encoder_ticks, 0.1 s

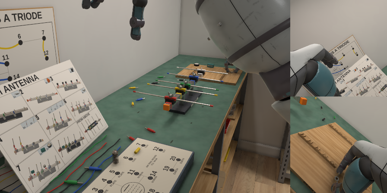R joints 58 94 -74 95 118 -19 -36, 532 -666 37, 3 1 -100, 97 25 4, 15, tips 22 33 153, 24 82 155, 9 54 88. L joints 34 58 28 114 69 -78 1, 625 547 452, 42 -7 -91, -89 16 -42, 119, tips 21 14 152, 30 -130 154, 6 -130 154. Torso joints 509. Base. Camera 286 1056 498, 42 -83 -37, -89 -45 0
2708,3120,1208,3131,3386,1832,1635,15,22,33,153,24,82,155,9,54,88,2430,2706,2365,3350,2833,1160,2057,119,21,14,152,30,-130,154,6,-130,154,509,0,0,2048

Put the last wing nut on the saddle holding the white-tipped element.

2709,3133,1223,3147,3362,1821,1666,0,23,43,150,25,71,152,9,54,85,2430,2706,2365,3350,2833,1160,2056,119,21,13,152,30,-130,154,6,-130,154,510,0,0,2048
